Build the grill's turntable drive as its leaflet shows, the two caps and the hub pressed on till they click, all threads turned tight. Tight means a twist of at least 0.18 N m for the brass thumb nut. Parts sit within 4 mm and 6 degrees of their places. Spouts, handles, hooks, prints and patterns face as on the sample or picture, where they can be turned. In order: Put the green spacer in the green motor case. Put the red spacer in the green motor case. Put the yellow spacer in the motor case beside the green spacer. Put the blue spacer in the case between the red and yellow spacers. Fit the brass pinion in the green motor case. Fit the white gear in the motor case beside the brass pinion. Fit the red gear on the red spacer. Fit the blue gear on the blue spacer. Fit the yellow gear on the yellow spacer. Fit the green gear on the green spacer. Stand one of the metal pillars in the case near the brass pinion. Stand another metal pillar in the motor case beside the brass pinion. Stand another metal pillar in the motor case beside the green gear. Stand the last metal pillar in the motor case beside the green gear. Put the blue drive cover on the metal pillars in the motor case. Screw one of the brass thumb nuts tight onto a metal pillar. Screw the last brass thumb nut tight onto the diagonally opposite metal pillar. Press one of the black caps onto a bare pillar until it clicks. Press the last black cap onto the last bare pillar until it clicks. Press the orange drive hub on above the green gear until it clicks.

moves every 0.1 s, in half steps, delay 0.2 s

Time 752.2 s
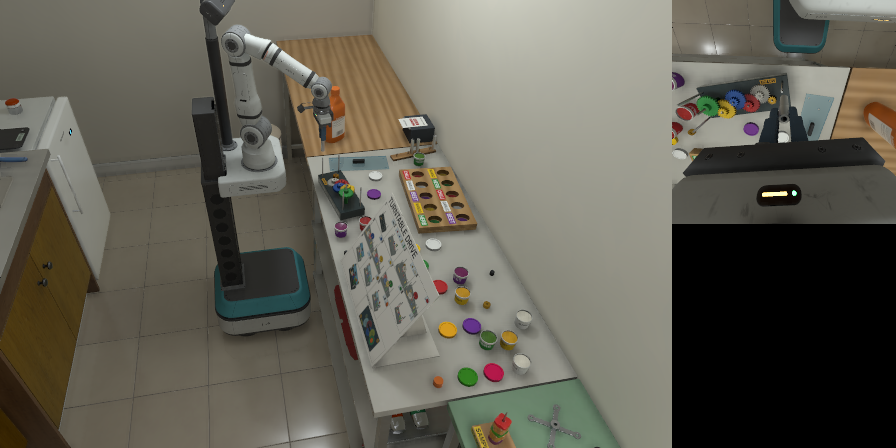C542 R490809722500600500469500595014e408712745

hold
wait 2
R500514498
R502526498
R502534498
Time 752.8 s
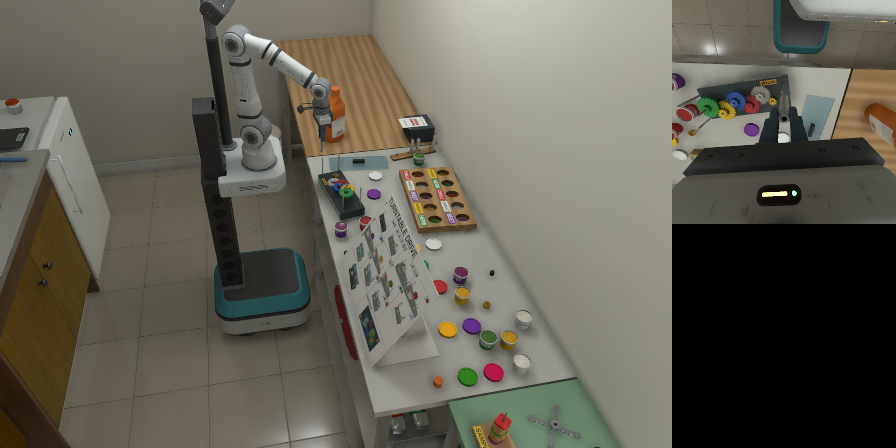C542 R490809722500600500469500595014e408712745

R502530498
R498526498
R498522500
R500528500
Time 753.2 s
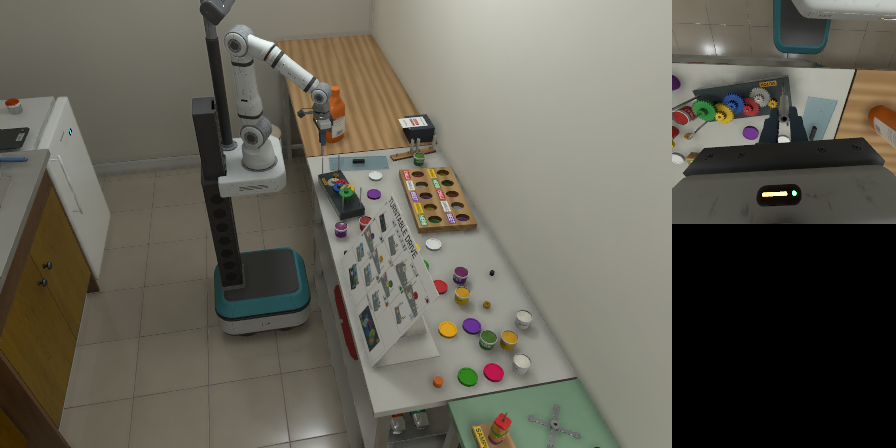C542 R490815721500600500469500595014e411712744

R500538500
R500554500
R502562500
R500568500
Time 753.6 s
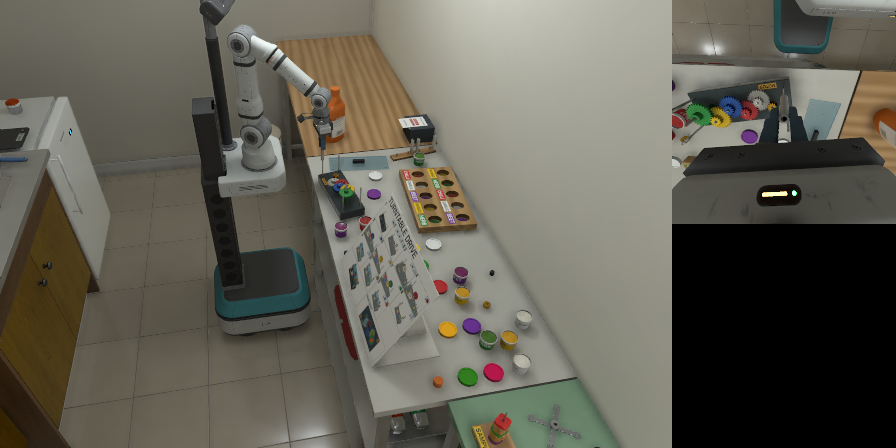C542 R490821721500600500469500595014e414712743

R500566500
R500558500
R502548502
R500534500
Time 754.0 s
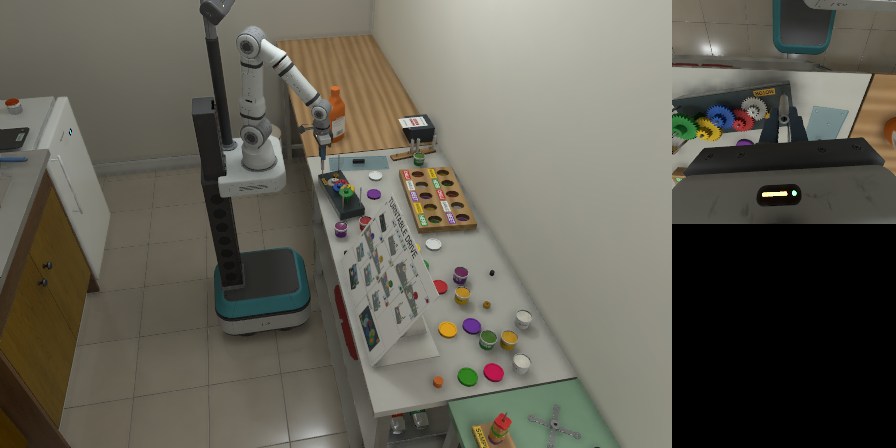C542 R490834721500600500469500595014e424712740

R500520500
R500508500
hold
hold
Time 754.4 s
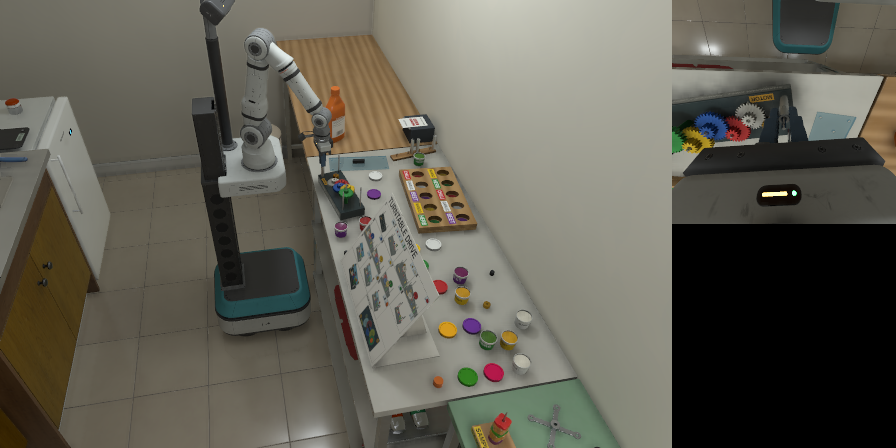C542 R490842721500600500469500595014e431712738

R500500500
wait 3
R500500500500500500510
R500502500500500500509
hold
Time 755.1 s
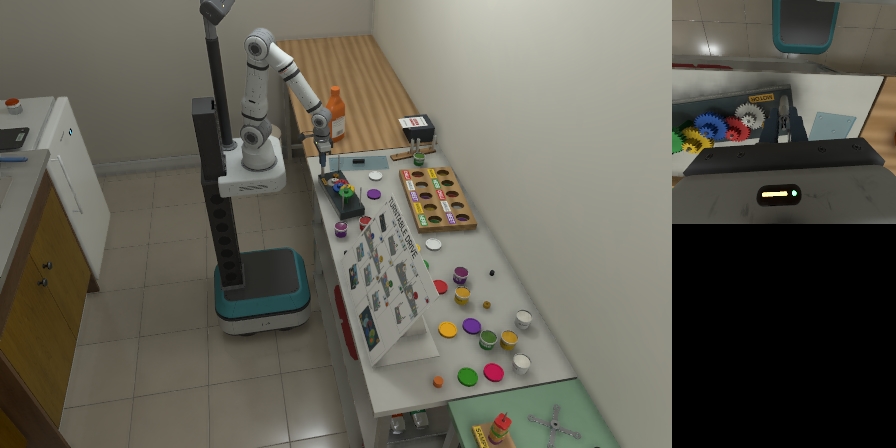C542 R490842721500600500469500595014e431712738

hold
R500494500
R500478500
R500456502
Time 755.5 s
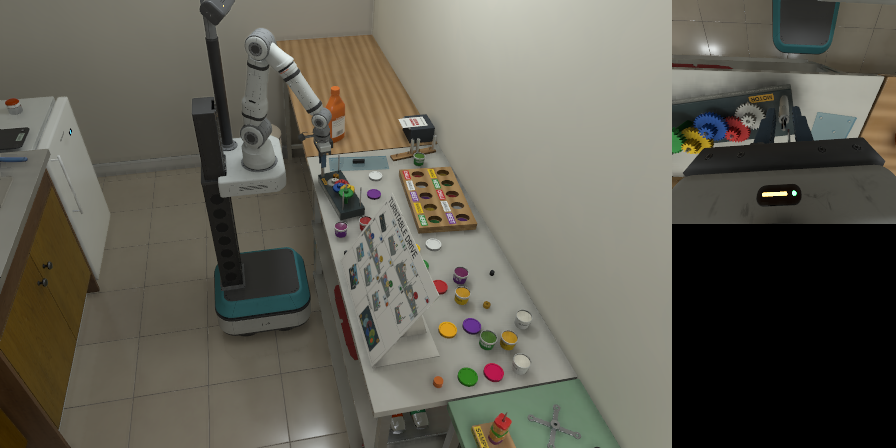C542 R490842721500600500469500595023e431712738

R500430502
R513424509
R547440525
R579464542
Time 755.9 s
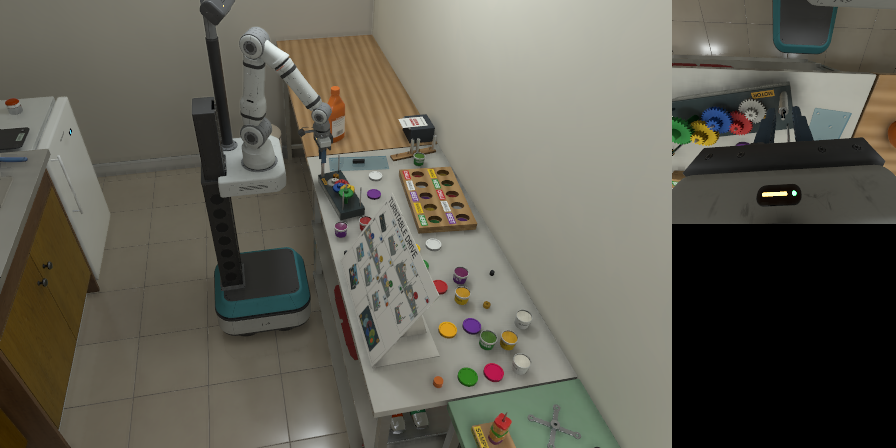C542 R490834722500600500469500595023e424712740

R600482554
R604490558
R605496560
R607500559
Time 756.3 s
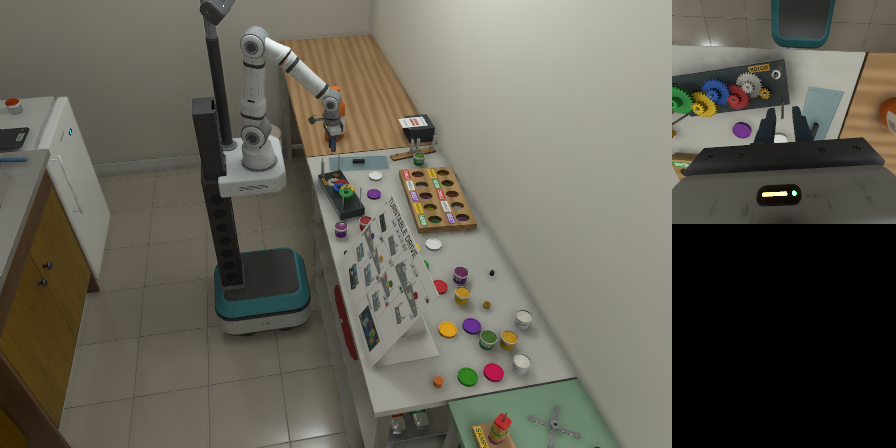C542 R503825728500600500469500595023e428712740

R607502559
R606502557
R604504558
R604506558
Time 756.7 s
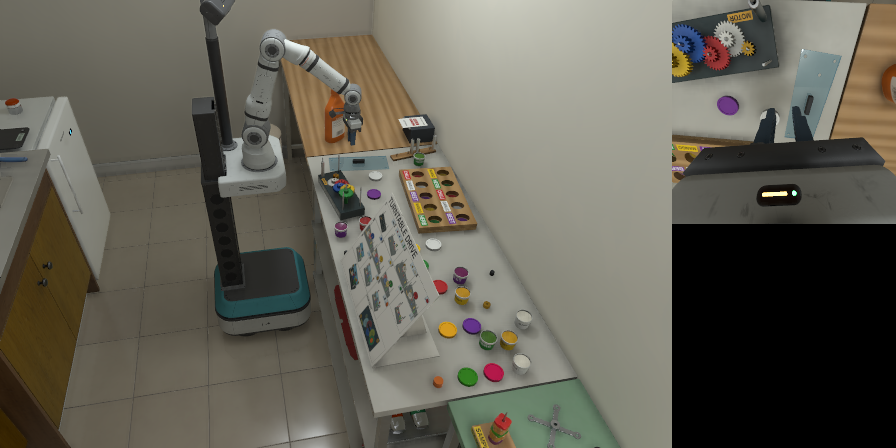C542 R524825740500600500469500595023e446715741

R607508559
R606508557
R604510558
R604510558
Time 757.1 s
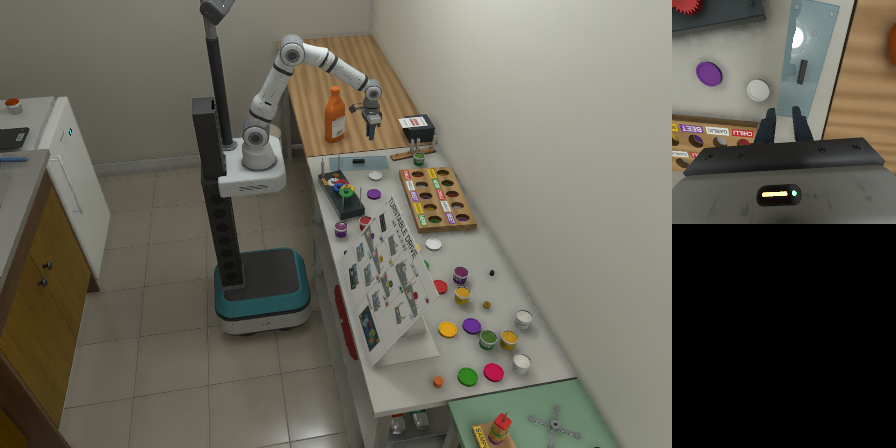C542 R545826752500600500469500595023e463722746

R604512558
R604514558
R604516558
R602518558
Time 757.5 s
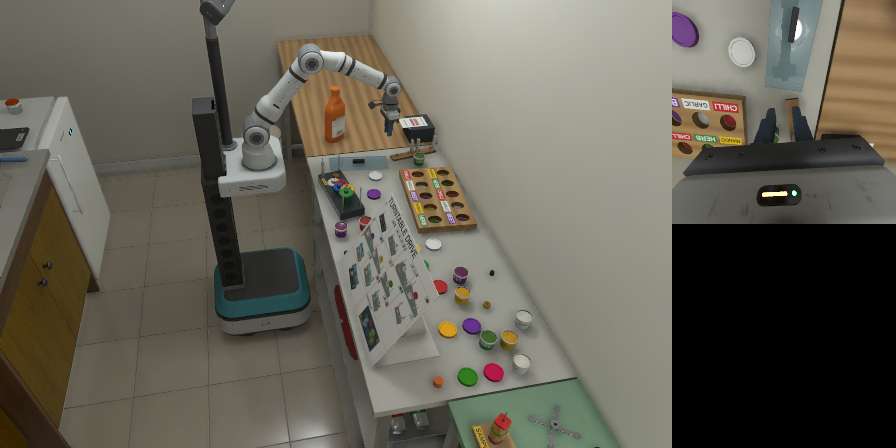C542 R566828763500600500469500595023e481734751

R600522554
R587526547
R560526532
R534520519
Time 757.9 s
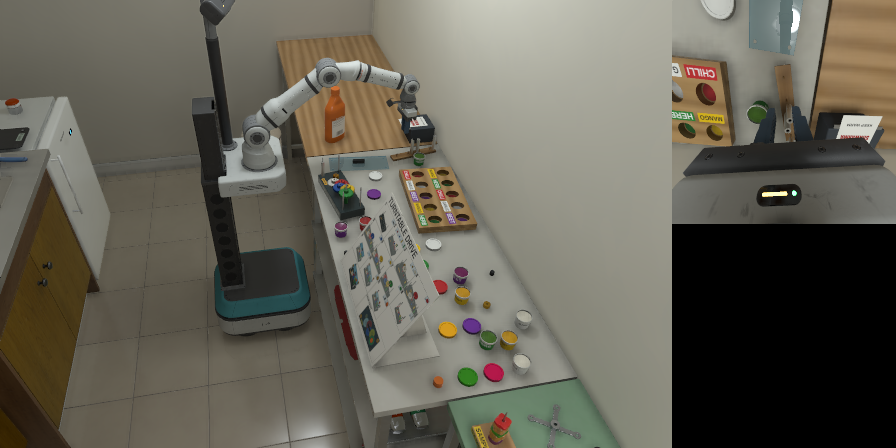C542 R587832775500600500469500595023e498753758

R513510507
R504502502
R502500500
hold
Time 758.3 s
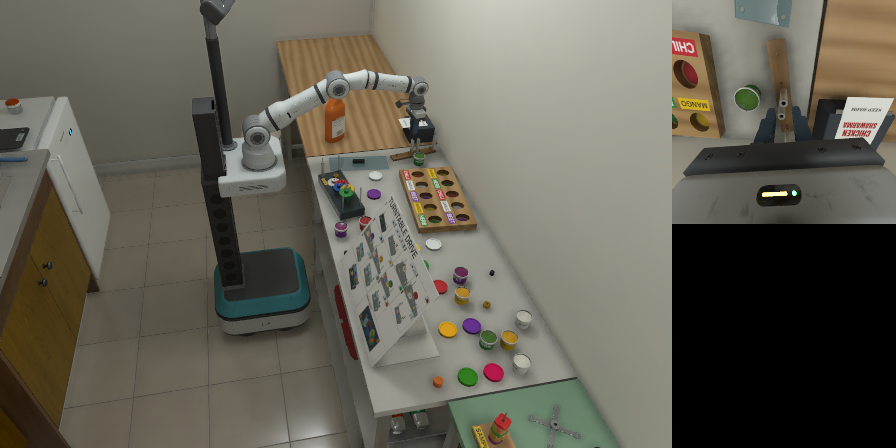C542 R596836779500600500469500595023e505766760

hold
hold
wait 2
R498508500
R498518500
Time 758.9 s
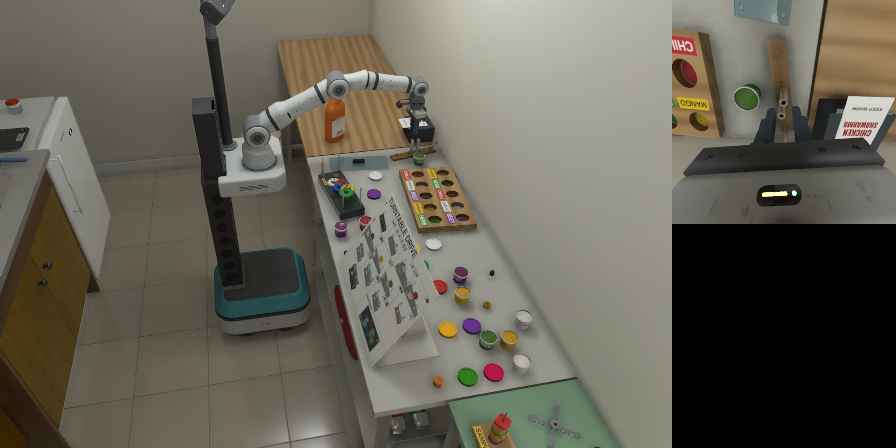C542 R596836779500600500469500595023e505766760

R500534500
R502542500
R500546498
R500544498
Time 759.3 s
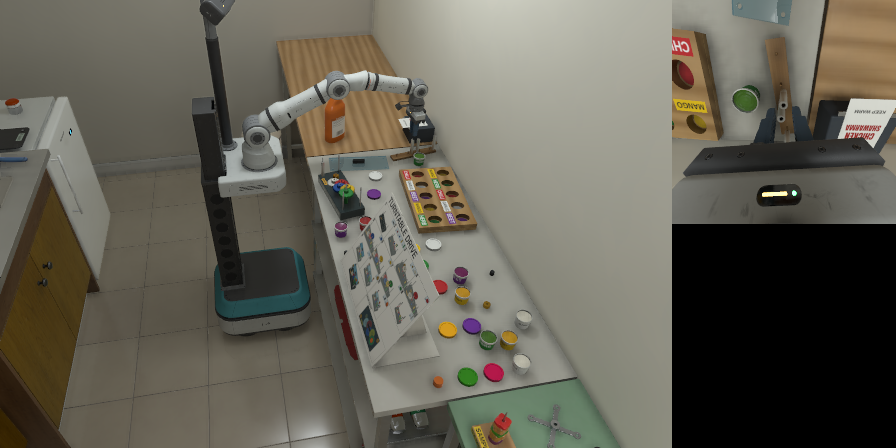C542 R596839780500600500469500595023e505766761

R498536498
R500526500
R500512500
hold
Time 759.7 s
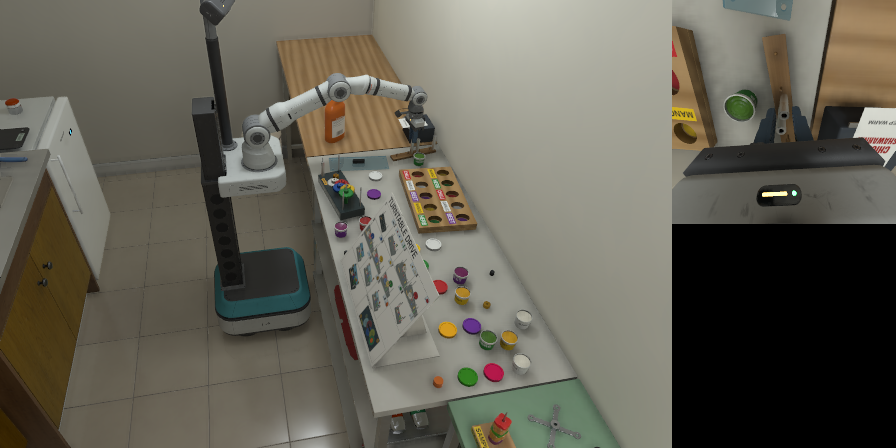C542 R596848779500600500469500595023e507769761

hold
R500498500500500500487
hold
hold
hold
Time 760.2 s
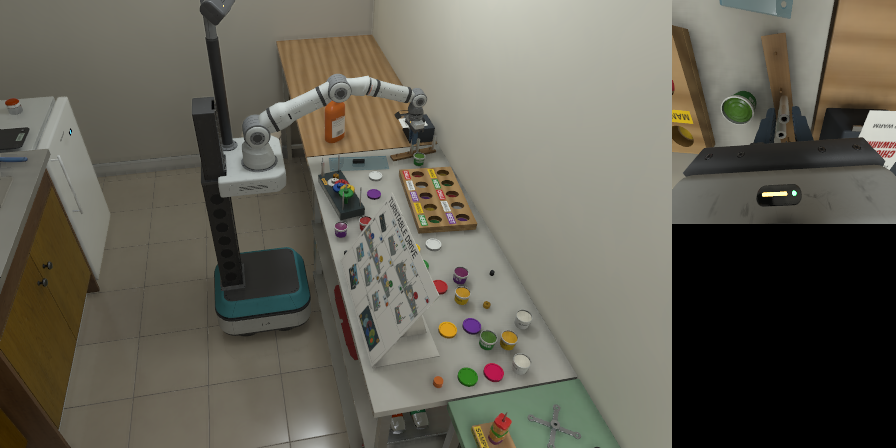C542 R596850779500600500469500595023e507769761

hold
hold
R500500500500500500496
R500500500500500500505
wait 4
R498486500
R498470500
R498450500
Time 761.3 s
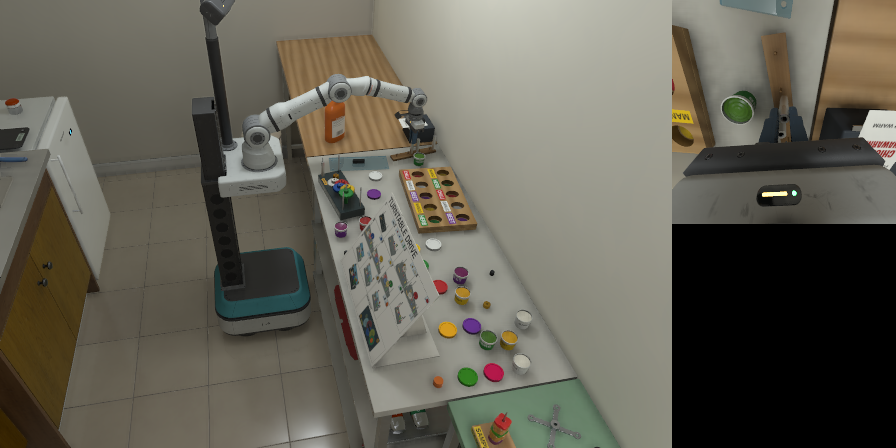C542 R596850779500600500469500595014e507770761

R496438498
R485416490
R466398479
R438388464
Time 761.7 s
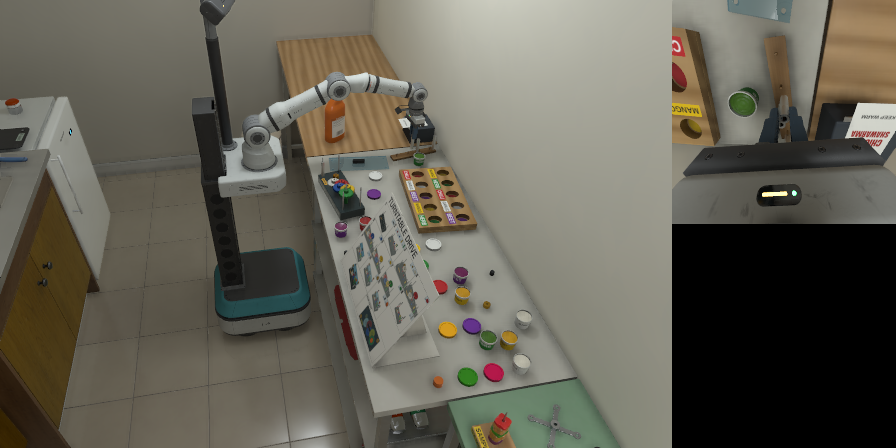C542 R596842779500600500469500595014e506767760

R417396452
R399414442
R389430435
R382446432
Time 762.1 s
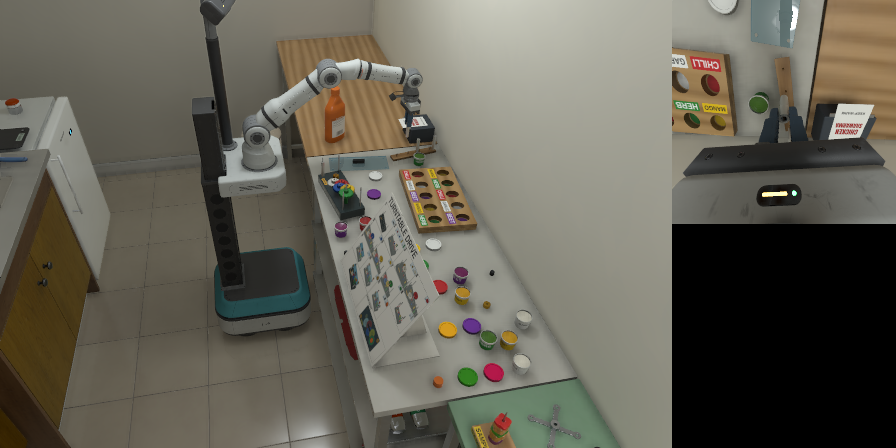C542 R585821773501600500469500595014e494748756

R378456428
R376466428
R374472427
R374480427
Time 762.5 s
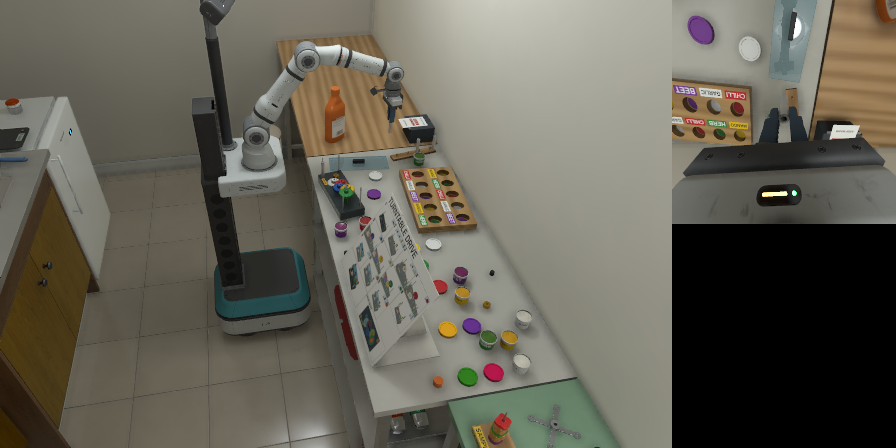C542 R563809760501600500469500595014e472728749

R374488427
R374496427
R374502427
R380510428
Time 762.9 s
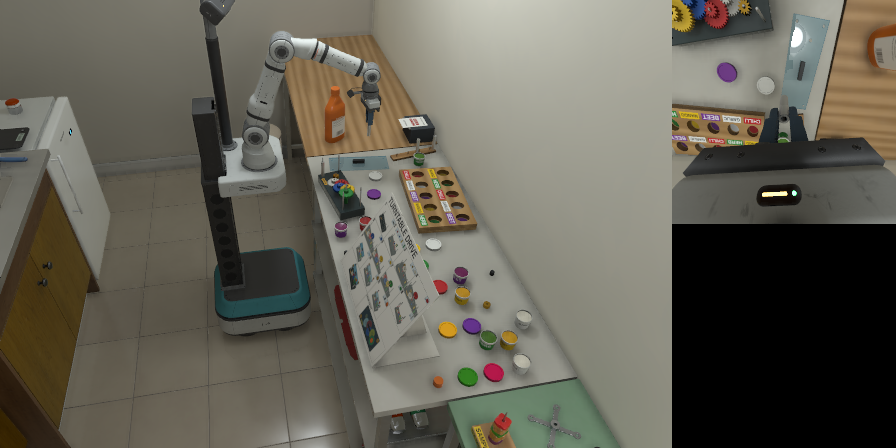C542 R538805746501600500469500595014e449716743

R393518435
R423524454
R457524474
R483518490
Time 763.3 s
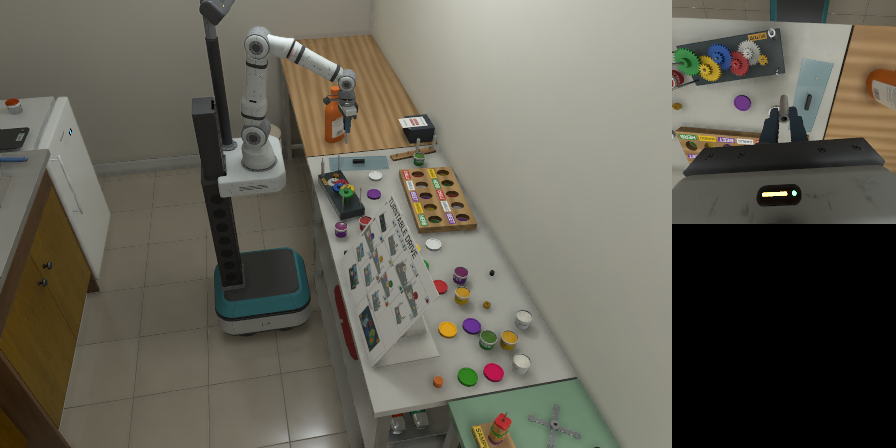C542 R514806732501600501469500595014e427712741

R495508494
hold
hold
hold
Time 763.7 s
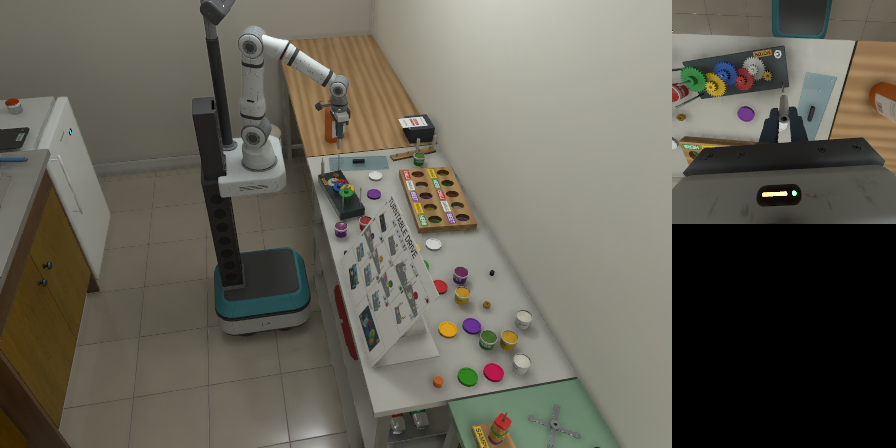C542 R508810728500600500469500595014e424712741

hold
hold
R500514500
R502526500
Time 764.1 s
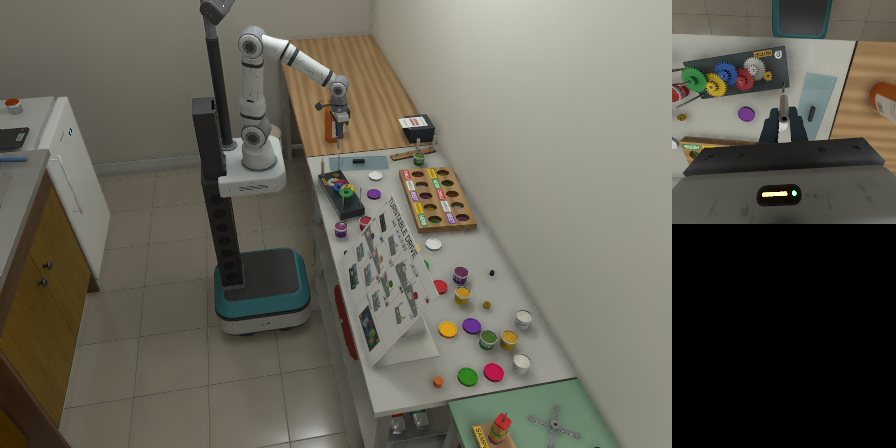C542 R508810728500600500469500595014e424712741

R502534498
R502532498
R500526500
R498522500
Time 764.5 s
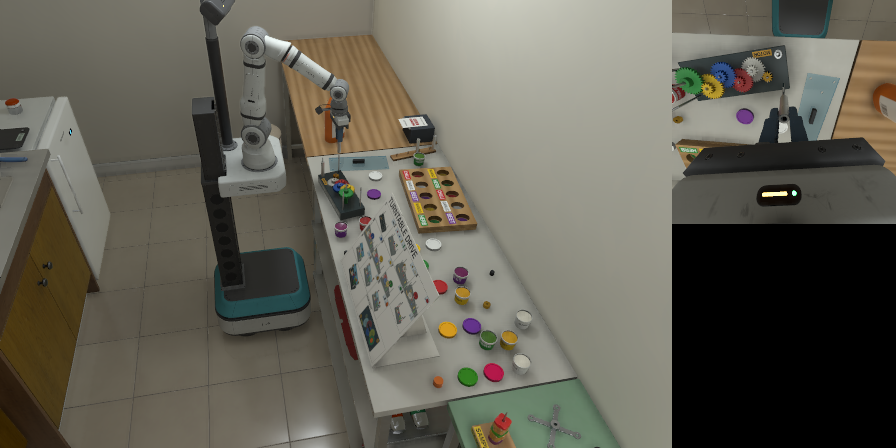C542 R508815728500600500469500595014e426712741

R500526500
R500536500
R502550500
R500560500
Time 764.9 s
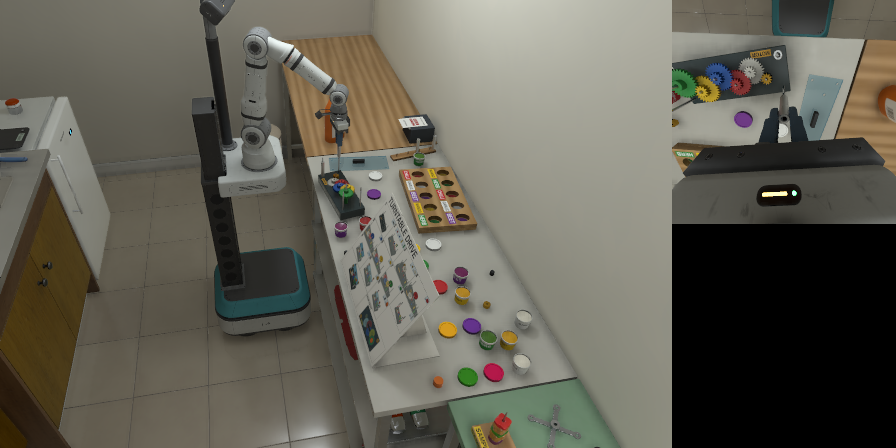C542 R508820728500600500469500595014e429712740

R500566500
R500566500
R500558500
R500548500
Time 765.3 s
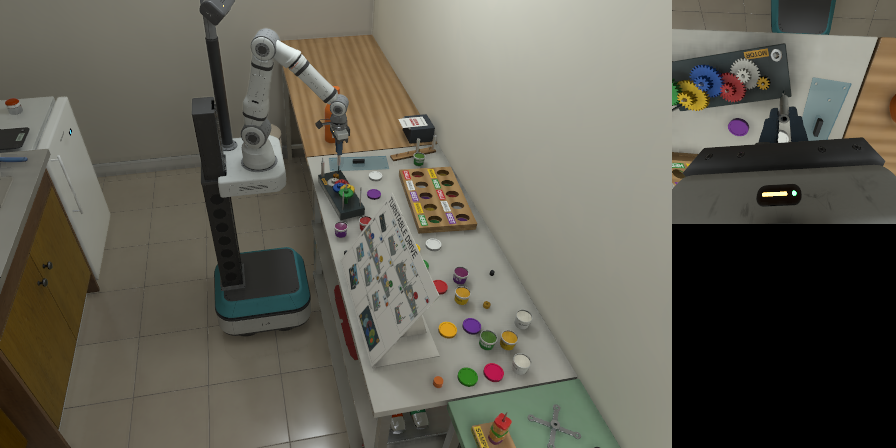C542 R508833728500600500469500595014e436713739

R500532500
R500520500
R500508500
hold
